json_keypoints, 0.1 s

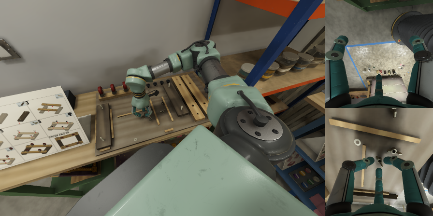R 441 -235 50, 0 0 -100, -73 68 0, 27, tips 0 -21 147, 19 11 146, -18 11 147. L 347 396 281, 0 0 -100, 0 -100 0, 142, tips 0 82 147, 71 -41 147, -71 -41 147. Base. Head -42 52. Camera 81 -50 598, 45 -42 -79, -68 -74 0
{"right": {"points": [440.5, -235.4, 169.9, 457.7, -250.9, 49.9, 423.7, -219.1, 49.9], "thumb": [0.0, -21.1, 146.5], "index": [18.6, 10.5, 146.4], "middle": [-18.4, 11.0, 147.0]}, "left": {"points": [347.7, 396.3, 401.4, 347.4, 315.1, 281.5, 347.4, 477.2, 281.2], "thumb": [0.0, 82.0, 146.6], "index": [71.1, -41.1, 146.5], "middle": [-71.1, -41.0, 146.5]}, "base": [0.0, 0.0, 0.000], "head": [-0.741, 0.908]}

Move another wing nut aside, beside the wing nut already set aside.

{"right": {"points": [418.5, -279.5, 194.7, 432.5, -298.2, 74.7, 404.7, -260.6, 74.8], "thumb": [0.0, -21.4, 146.5], "index": [18.7, 10.5, 146.3], "middle": [-18.5, 10.9, 147.0]}, "left": {"points": [347.3, 396.5, 401.4, 347.0, 315.4, 281.5, 347.0, 477.5, 281.3]}, "base": [0.1, 0.2, 0.000]}
